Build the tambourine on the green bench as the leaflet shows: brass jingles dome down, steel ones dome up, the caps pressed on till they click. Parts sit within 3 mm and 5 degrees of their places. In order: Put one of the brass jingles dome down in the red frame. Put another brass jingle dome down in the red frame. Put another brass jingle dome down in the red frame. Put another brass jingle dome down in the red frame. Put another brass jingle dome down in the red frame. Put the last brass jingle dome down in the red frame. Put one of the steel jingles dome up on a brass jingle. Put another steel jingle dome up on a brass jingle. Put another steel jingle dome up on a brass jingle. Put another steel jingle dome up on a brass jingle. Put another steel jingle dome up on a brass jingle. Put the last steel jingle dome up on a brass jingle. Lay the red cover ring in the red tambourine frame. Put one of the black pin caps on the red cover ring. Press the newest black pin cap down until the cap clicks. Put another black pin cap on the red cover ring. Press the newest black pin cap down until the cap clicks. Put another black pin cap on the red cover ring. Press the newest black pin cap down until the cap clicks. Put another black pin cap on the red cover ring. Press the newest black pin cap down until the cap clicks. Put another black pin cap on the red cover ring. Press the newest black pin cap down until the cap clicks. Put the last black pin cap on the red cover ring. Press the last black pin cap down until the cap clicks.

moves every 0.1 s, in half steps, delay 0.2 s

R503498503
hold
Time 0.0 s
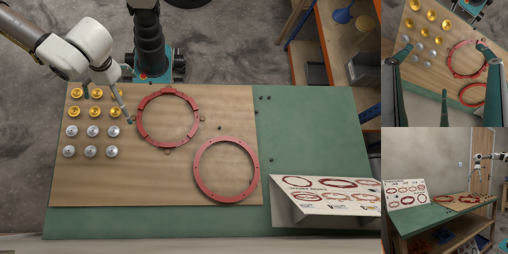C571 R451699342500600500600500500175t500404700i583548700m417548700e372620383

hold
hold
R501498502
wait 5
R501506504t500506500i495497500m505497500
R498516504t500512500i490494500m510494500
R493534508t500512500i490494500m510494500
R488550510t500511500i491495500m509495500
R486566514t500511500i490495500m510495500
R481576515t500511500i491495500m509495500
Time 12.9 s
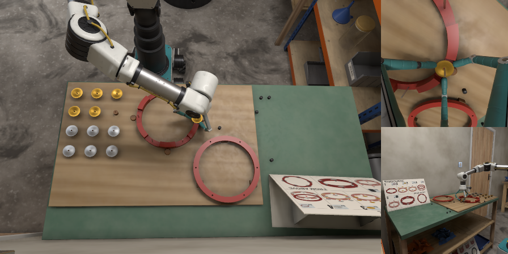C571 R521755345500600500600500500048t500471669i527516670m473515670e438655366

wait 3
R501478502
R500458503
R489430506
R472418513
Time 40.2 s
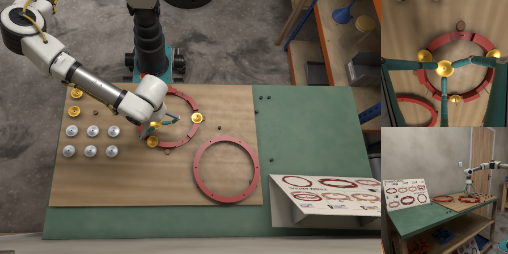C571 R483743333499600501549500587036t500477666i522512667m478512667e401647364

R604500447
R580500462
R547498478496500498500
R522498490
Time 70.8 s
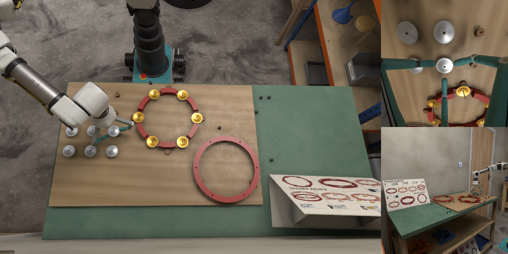C571 R439751330500600500550500587049t500469670i528515670m473516670e367650375

R501520502
hold
hold
Rt500502497i497499497m502499497
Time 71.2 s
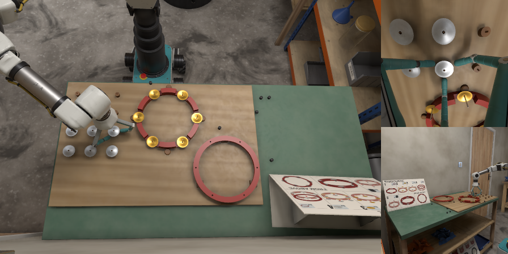C571 R439755330500600500550500587049t500469670i528515670m473516670e367653374

Rt500505497i495498497m504498497
Rt500504498
Rt500505500i496498499m504497500
Rt500505500i496497500m504497500
Rt500499500i496497500m499500500
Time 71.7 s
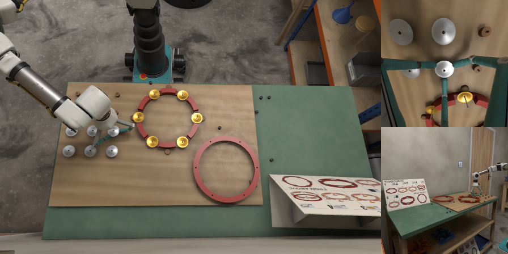C571 R439755330500600500550500587040t500474667i523513668m477514667e367653374

Rt500502499i498499499m503498499
Rt500504497i495498497m506497497
Ri496498498
Ri497498498m504497498
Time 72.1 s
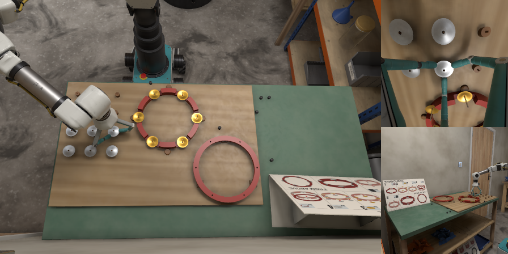C571 R439755330500600499550500587036t500476667i521512667m478513667e367653374

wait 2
R501482502t500502500
R503462500
R507436499i497498499
R517424499i498499499m503498499
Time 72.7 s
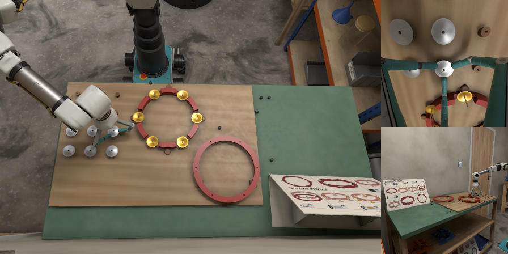C571 R439753330500600500550500587035t500476666i521512666m478513667e367652375

R543434496e532468489
R572452494
R601474488501498502500
R622488486
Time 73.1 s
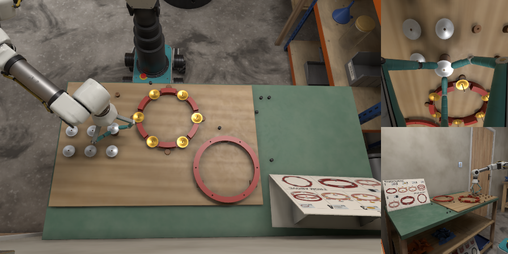C571 R444743329500600499550500587035t500476667i521512666m478513667e370646374

R634496485
R637498485
R636496484
R636498484
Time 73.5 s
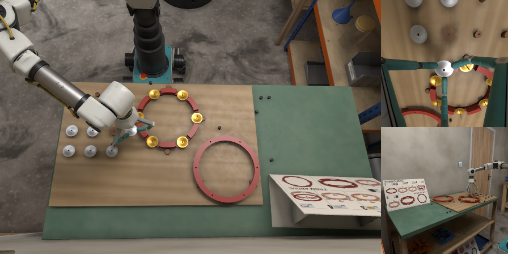C571 R464742326499600500549500587035t500476667i521512666m478513667e388647367

R636500484
R637504485
R634510485
R627516486
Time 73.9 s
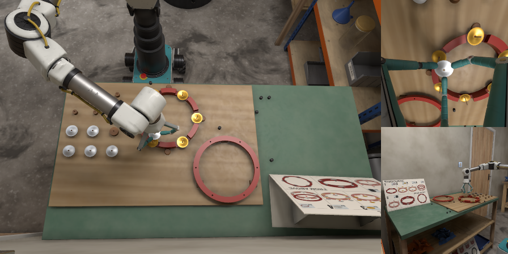C571 R486742323499600501549500587035t500476667i521512666m478513667e409650363

R604516489
R576516493
R544508498
hold
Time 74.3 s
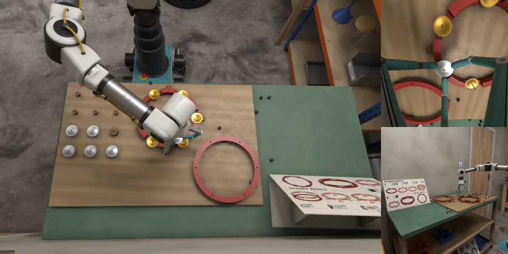C571 R503745321499600501549500587035t500476667i521512666m478513667e427656364

hold
hold
R501498502
hold
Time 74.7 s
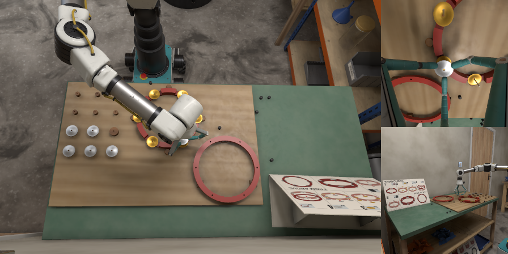C571 R506745320500600500549500587035t500476667i521512666m478513667e430656364

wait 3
R503502503
R504506502
R504510502
R503512500
R501512502
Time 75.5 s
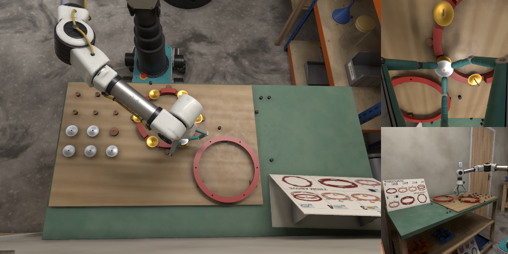C571 R506746320500600500549500587035t500476667i521512666m478513667e430657364

R501512502
R501512502
R501512502
R501512502
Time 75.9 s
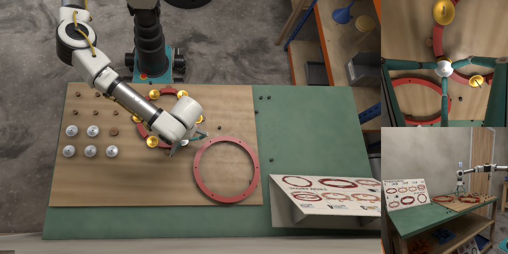C571 R506748320500600500549500587035t500476667i521512666m478513667e430658364

R501512502
R501512502t500503498i498500500
R501512502
R501512502
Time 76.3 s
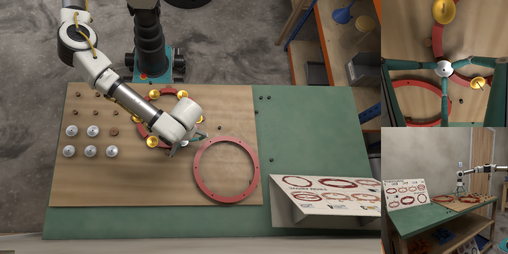C571 R506751320500600500549500587035t500476667i521512666m478513667e431660364

R503512503
R503512503
R503510503t500501499m502498499
Rt500501500i499500500m501499500
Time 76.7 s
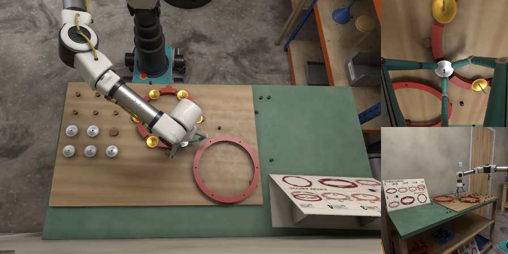C571 R506753320500600500549500587035t500477666i521512667m478513667e431661364

R500502503t500499500i501500500m499500500
Ri502501500m499501500
Rt500498500m498501500
R501498502t500496500i504502500m497502500
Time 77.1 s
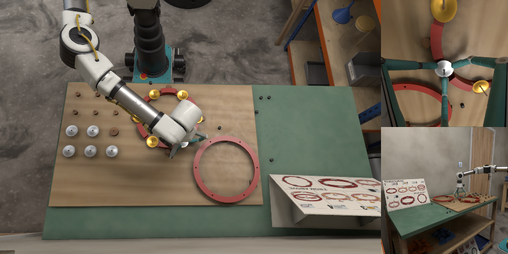C571 R506754320500600500549500587036t500476666i521512667m478513667e431662364

Rt500494504i505503503m496502503
Rt500495504
Rt500497503
hold
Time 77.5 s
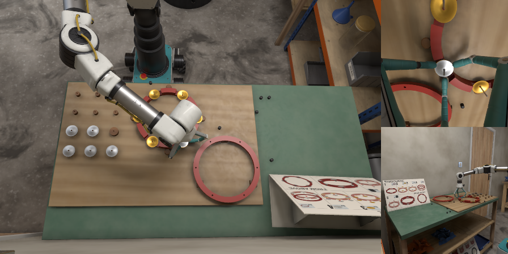C571 R506754320500600500549500587047t500471668i526515669m474515669e431662364

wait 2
R503480503
R500462503
R490434500
R475422497e474450500
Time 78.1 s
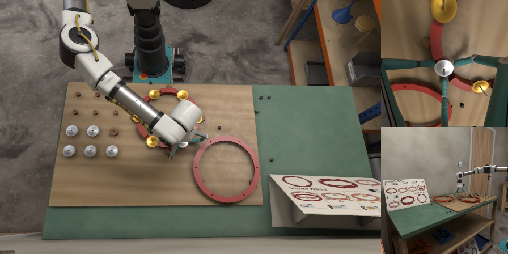C571 R506753320500600500549500587049t500469670i527516670m473516670e431661364

R443432492e448454496
R412456489
R385480484
R374492480
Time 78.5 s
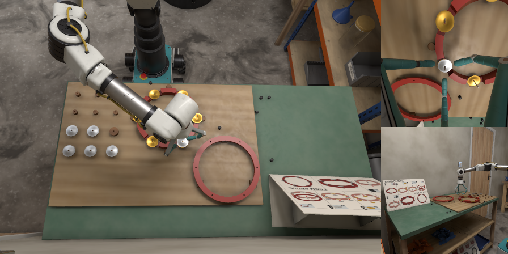C571 R499742319500600500549501587049t500469670i527516670m473516670e423653363

R370496481
R370496481
R370498481
R370500481
